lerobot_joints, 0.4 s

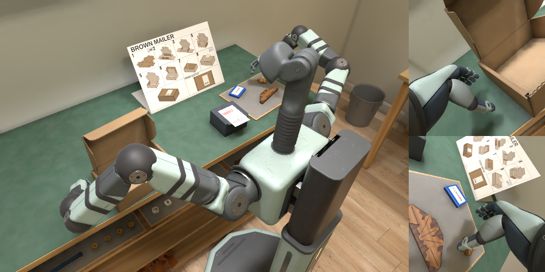R joints 142 73 49 74 67 -28 -111, 489 -486 890, 2 1 -100, 88 47 2, 76, tips 12 -5 105, 18 83 105, 3 83 106, -11 84 102. L joints 154 34 -53 99 -60 -20 -33, 442 443 868, 13 -34 -93, -97 17 -20, 66, tips 12 0 105, 18 -78 106, 3 -79 105, -11 -79 103. Torso joints 565. Base. Camera -259 632 1753, 51 -51 -70, -70 -72 1
{"right_j1.pos": 142.2, "right_j2.pos": 73.4, "right_j3.pos": 48.9, "right_j4.pos": 73.9, "right_j5.pos": 67.3, "right_j6.pos": -28.4, "right_j7.pos": -111.4, "right_grip.pos": 94, "right_thumb_x.pos": 12.2, "right_thumb_y.pos": -5.2, "right_thumb_z.pos": 104.7, "right_index_x.pos": 17.6, "right_index_y.pos": 83.3, "right_index_z.pos": 105.4, "right_middle_x.pos": 3.2, "right_middle_y.pos": 83.5, "right_middle_z.pos": 105.7, "right_ring_x.pos": -10.6, "right_ring_y.pos": 84.0, "right_ring_z.pos": 102.4, "left_j1.pos": 153.6, "left_j2.pos": 34.3, "left_j3.pos": -53.0, "left_j4.pos": 99.2, "left_j5.pos": -60.2, "left_j6.pos": -20.5, "left_j7.pos": -33.4, "left_grip.pos": 82, "left_thumb_x.pos": 12.3, "left_thumb_y.pos": -0.2, "left_thumb_z.pos": 104.8, "left_index_x.pos": 17.7, "left_index_y.pos": -78.3, "left_index_z.pos": 105.5, "left_middle_x.pos": 3.0, "left_middle_y.pos": -78.8, "left_middle_z.pos": 105.4, "left_ring_x.pos": -10.5, "left_ring_y.pos": -78.6, "left_ring_z.pos": 102.6, "t1.pos": 564.5, "forward.pos": 0.0, "left.pos": 0.0, "turn_left.pos": 0.0}

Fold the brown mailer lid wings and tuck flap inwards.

{"right_j1.pos": 130.1, "right_j2.pos": 66.7, "right_j3.pos": 44.5, "right_j4.pos": 57.0, "right_j5.pos": 56.4, "right_j6.pos": -37.0, "right_j7.pos": -114.6, "right_grip.pos": 95, "right_thumb_x.pos": 12.3, "right_thumb_y.pos": -5.2, "right_thumb_z.pos": 104.7, "right_index_x.pos": 17.6, "right_index_y.pos": 83.9, "right_index_z.pos": 105.5, "right_middle_x.pos": 3.2, "right_middle_y.pos": 83.8, "right_middle_z.pos": 105.7, "right_ring_x.pos": -10.6, "right_ring_y.pos": 83.9, "right_ring_z.pos": 102.3, "left_j1.pos": 150.3, "left_j2.pos": 30.1, "left_j3.pos": -47.7, "left_j4.pos": 106.1, "left_j5.pos": -55.2, "left_j6.pos": -12.0, "left_j7.pos": -30.9, "left_grip.pos": 82, "left_thumb_x.pos": 12.4, "left_thumb_y.pos": -0.2, "left_thumb_z.pos": 104.8, "left_index_x.pos": 17.6, "left_index_y.pos": -78.1, "left_index_z.pos": 105.5, "left_middle_x.pos": 3.1, "left_middle_y.pos": -79.0, "left_middle_z.pos": 105.4, "left_ring_x.pos": -10.5, "left_ring_y.pos": -78.8, "left_ring_z.pos": 102.6, "t1.pos": 564.6, "forward.pos": -0.1, "left.pos": 0.2, "turn_left.pos": 0.0}
